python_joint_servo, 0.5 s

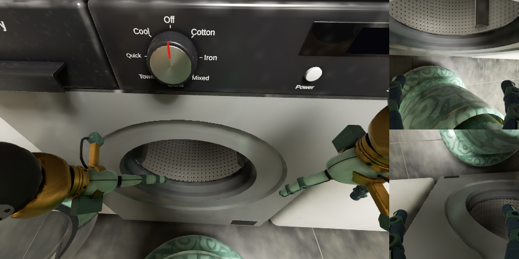R joints 21 59 -62 132 35 -82 -23, 214 -168 624, 0 0 -100, 0 100 0, 83, tips 0 -50 96, 0 49 97. L joints -8 50 -43 122 15 -40 149, 234 105 587, 38 -43 -82, -6 -90 44, 83, tips 0 50 96, 0 -49 97. Torso joints 245. Head 3 49. Camera 115 4 869, 65 3 -76, 5 -100 0
right.servo_j([0.363, 1.030, -1.088, 2.304, 0.619, -1.427, -0.397])
right.gripper.move(0.083)
right.move_thumb(0.000, -0.050, 0.096)
right.move_index(0.000, 0.049, 0.097)
left.servo_j([-0.139, 0.865, -0.749, 2.131, 0.270, -0.694, 2.597])
left.gripper.move(0.083)
left.move_thumb(0.000, 0.050, 0.096)
left.move_index(0.000, -0.049, 0.097)
torso.move(0.245)
head.move(0.046, 0.861)

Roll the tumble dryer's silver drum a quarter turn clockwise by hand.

right.servo_j([0.340, 1.148, -1.062, 2.294, 0.668, -1.316, -0.448])
left.servo_j([-0.322, 0.755, -0.608, 2.030, 0.065, -0.414, 2.586])
